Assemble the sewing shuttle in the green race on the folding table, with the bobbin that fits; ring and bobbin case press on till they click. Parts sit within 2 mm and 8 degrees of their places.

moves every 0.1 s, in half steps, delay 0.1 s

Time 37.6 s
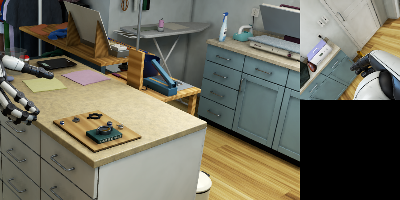C521 R435608529590543512496535406136t521485675i530648677m506649678r482650673l460647646e298563621

hold
B502495500
B508483500
B516470500
R510502502 B520462500
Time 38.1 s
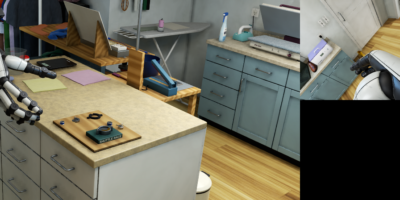C521 R439608529590542512496535406136t521484675i530648677m506649678r482650673l460647646e302563621

B520462500
B515471500
B507486500
hold
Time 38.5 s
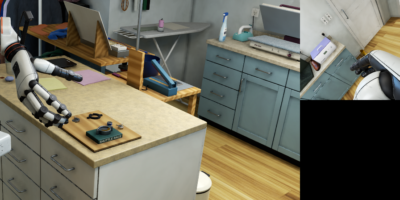C521 R457608530589543512496535406136t521484675i530648677m506649678r482650673l460647646e319563621

hold
hold
hold
hold
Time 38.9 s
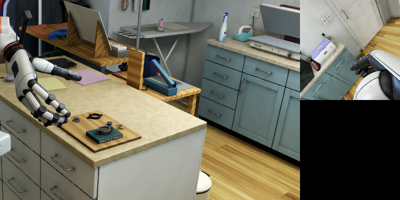C521 R456608530590543512496535406136t521484675i530648677m506649678r482650673l460647646e320563621

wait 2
Ri499500500m500495500
Ri496500500m500466495r500478502l501493503
Ri494500500m501428470r500439488l503462509
Ri493500499m502428443r503413448l509419487
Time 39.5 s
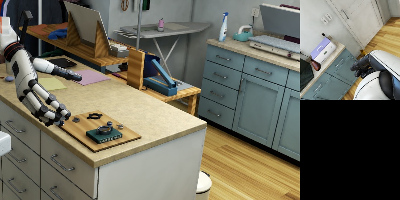C521 R456608530590543512496535406131t521485675i527648677m506625675r482635674l461641649e320563621

Rm503455440r504435425l509418448
Rm502484465r503473443l505453435
Rm501496488l501491458
Rm500498492l501503483
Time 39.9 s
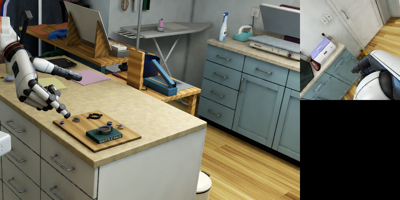C521 R456608530590543512496535406098t521484675i522643678m509563612r486556601l469553595e320563621

R501500503t500501500i499500500r500501494l501502493
R510506517501496503500t500507501i500495500
R524514536504490506500t500512501i500490500
R537524558507486509500t500515501i500489500
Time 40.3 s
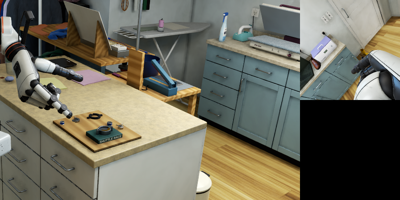C521 R457609532589544515498536407090t522489676i521639678m508562605r486557594l470556584e320562621

R543532576508482512500t500513500i500489499
R542536588509480515500t500513500i500489500
R540536592509478515500t500512500i500488500
R535534594508478516500t500513500i500487499
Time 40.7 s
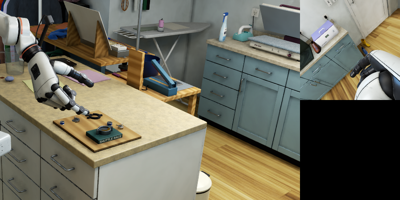C521 R466616550581551528506542409065t522507677i521624678m508562605r486557594l470556584e320561614

R531536594508478518500t500511500i500488495
R524536596506478517500t500510496i501488486
R520538599506478517500t500509491i502488480
R516534599504478517500t501510483i502490485
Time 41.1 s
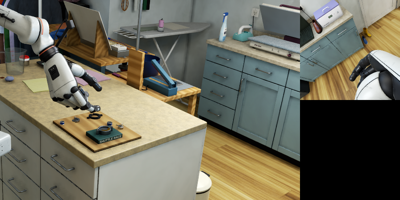C521 R471625571569559542513547413041t522522674i522606668m508562605r486557594l470556584e322559606

R511534600503478519500i501497493
R504536601501480518500t500503491i500497499
R500536601501480520500t500505494
R494534601499480519500
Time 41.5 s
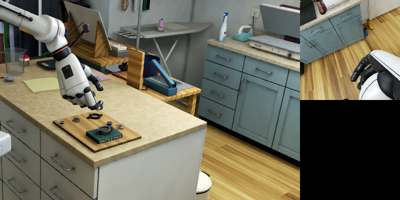C521 R472633593553567551519550415029t523530658i524599657m508562605r486557594l470556584e326557600

R490534599497480518500t501503497
R484534599494480519500t501502499
R481532600494480519500
R475532600492480519500t500502500
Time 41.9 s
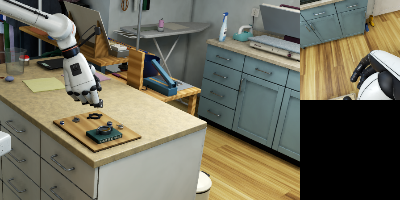C521 R468641615536576554523549416024t524535655i524597657m508562605r486557594l470556584e333556596

R471530598491482516500
R465528598488482514500t500501500
R459528596486480514500
R455526594484480513500
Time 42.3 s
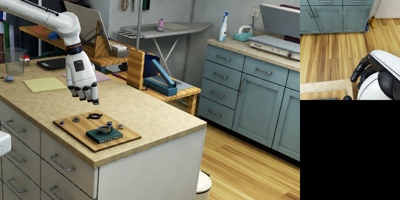C521 R461648636520585550528543414022t524536655i524597657m508562605r486557594l470556584e341555594

R453524593483482510500
R447522593482482508500
R443520593483482506500
R438516589482482501500
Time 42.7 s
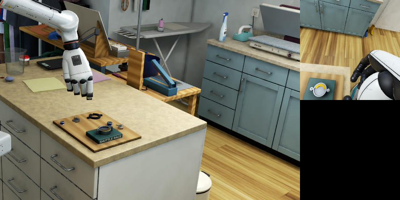C521 R449654655508592538537532413022t524536655i524597657m508562605r486557594l470556584e349554597

R434514588481482499500
R430512586480482496500
R429508585481484492500
R425504579483484489500
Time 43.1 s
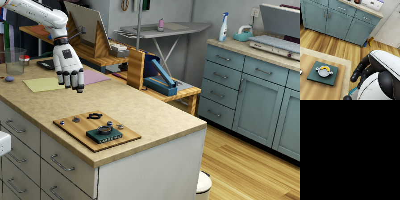C521 R434657674507597523548517414022t524536655i524597657m508562605r486557594l470556584e354555605

R422502576486482488500
R431502563489484489500
R446500549493488491500
R470498527498494495500
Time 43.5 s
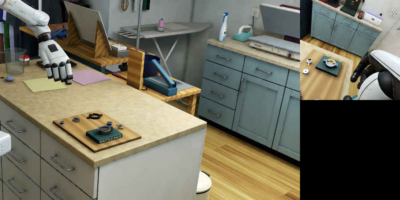C521 R419657689516598513559501419022t524536655i524597657m508562605r486557594l470556584e354556614

R489500506500498500500
hold
hold
hold
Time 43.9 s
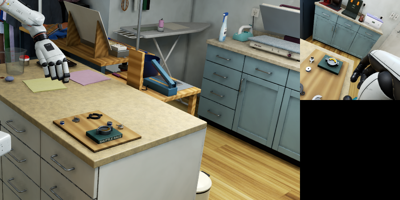C521 R417657691517598512560500420022t524536655i524597657m508562605r486557594l470556584e354557616

hold
R501498498
R502498496
hold
hold
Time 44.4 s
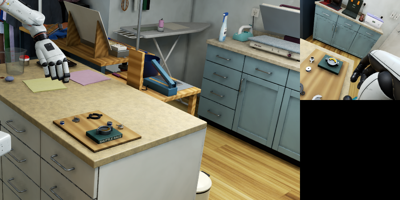C521 R417657691516598512560500420022t524536655i524597657m508562605r486557594l470556584e354557616

R501498498
hold
R504500502500504500500t501504500i501495500
R511502509497510501500t501510500i501490500
R518506518497518503500t501511500i502488500
R524514525497528503500t500509500i500494500
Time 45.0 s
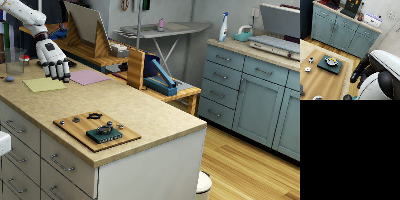C521 R418657692516598511557500418016t524540655i524593657m508562605r486557594l470556584e355557618

R527526528496536505500i501495500
R530542527496538505500t500496499i501496498r500500499
R527556524496536505500t500495500i500498500
R520566519498536506500t500501500i500499500
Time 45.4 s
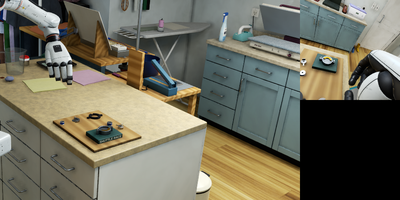C521 R423663698515599504535498406004t524548655i526585657m508561605r486557594l470556584e363564635

R516568513500536506500t500506498i500495498m500500499r500500499l500500499
R514570508500536506500t500502500i500499500m500500501r500500501l500500501
R510568506500536506500t500502499i500498499m500500501r500500501l501500500
R507566503500536506500t501507498i501494498m500501497r500501497l501500498
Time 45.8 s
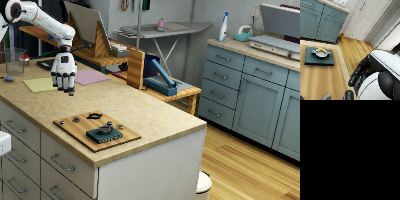C521 R427678701511599497507496400001t524549654i526582656m509561604r486557593l469556584e373576650

R506558502501536507500t500499500i500501500m500501500r500500499l501500500
R504552500503536508500t500499501r500500501
R503544499503534508500m500500503r500500502
R503538497503534508500l500500501
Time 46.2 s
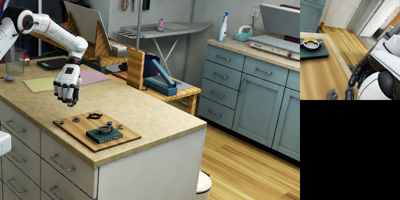C521 R428692702504600494479495402001t525550654i526582656m509562604r486557593l470556584e382587657

R501530498501530507500
R501522498502520505500
R501514498504510502500
R501506498502504501500
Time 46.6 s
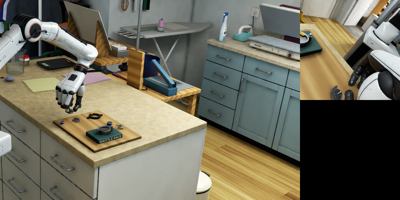C521 R428699702498600494459493409002t525549654i526583656m509562606r486557594l470556585e388595659

hold
hold
R499498497
hold
R501502498
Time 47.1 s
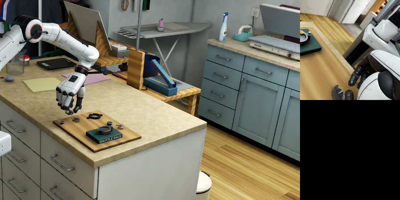C521 R428700702498600494457494410002t525549654i526583656m509562606r486557594l470556585e389595659

R503510497
R506518496500502500500
R508522497
R508520497
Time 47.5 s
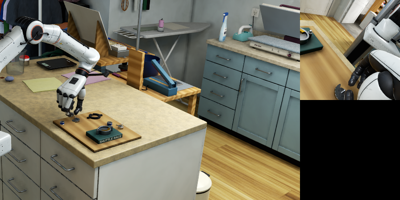C521 R429703702497600494456494410002t525549654i526583656m509562606r486557594l470556585e390596660

R503516497
R502512496
R499508497
R501504498
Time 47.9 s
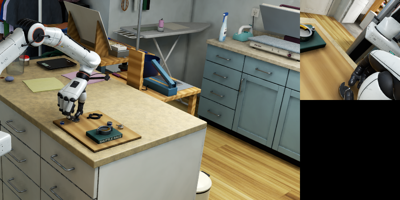C521 R430707702497600494456494410002t525549654i526583656m509562606r486557594l470556585e391599661

hold
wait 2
Rt500504501i500496501
R498498499500502500500t500505500
Ri500495500
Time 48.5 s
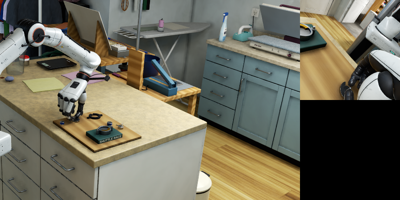C521 R430707702498600494456494410000t525552655i526582657m509562606r486557594l470556585e391599661

R499500497t500504500i501494499
Ri501494499
Rt500499500i500499499
Rt500501498i500498498m500500498r500500498l500500498
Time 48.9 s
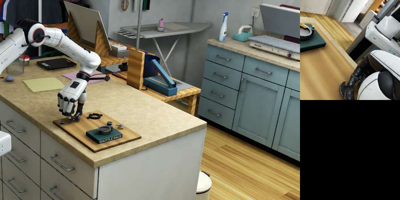C521 R430707702497600494455494411000t525555655i527577657m509562605r486557594l470556585e391599661

Rm500499495r500500496l501500496
Rt500503499i500497499r500500496
R499494497m500500495r500500496l501501496
R499490497m500500495r500500496l500501496
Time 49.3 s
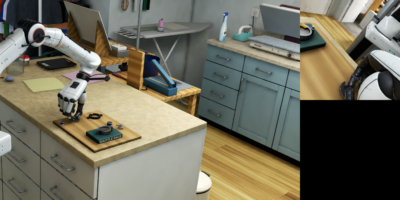C521 R430707702497600494455494411000t524555654i526577656m509561601r486557590l470556581e391599661

R500486500r500500496
R500488500m500501496r500501497l500501497
hold
Rr499502498
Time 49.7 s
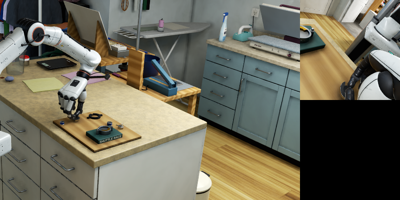C521 R430705702498600494455494411000t524555654i526577657m509562595r486557586l470557577e391598660

R499498497
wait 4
R498498499
hold
hold
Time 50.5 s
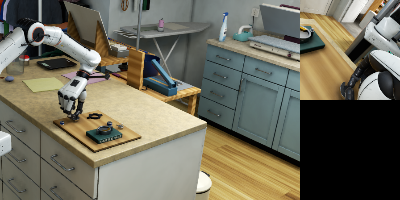C521 R430705702497600494455494411000t524555654i526577657m509562595r486559584l469558576e391598660

R499498497
hold
R499490497501498498500
R502480496501494498500
R505474493500484500500
R508474490500474500500
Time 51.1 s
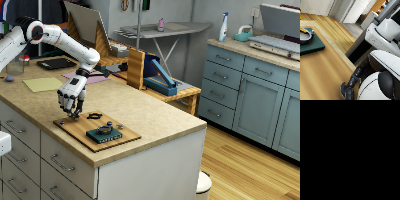C521 R431702702498600495459494409000t524555654i526577657m509562595r486559584l469558576e390596660

R514478486498466499500
R521480480498464499500
R525484476498464499500
R531484472499462497500
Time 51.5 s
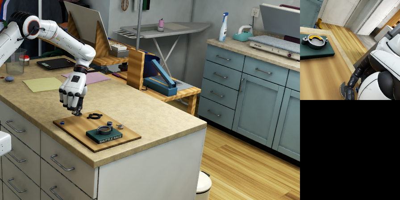C521 R435698698500600494483494402000t524555654i526577657m509562594r486559584l469558576e387591658

R532488470499462497500
R532490468499462497500
R535492467499462497500
R535494467499462497500
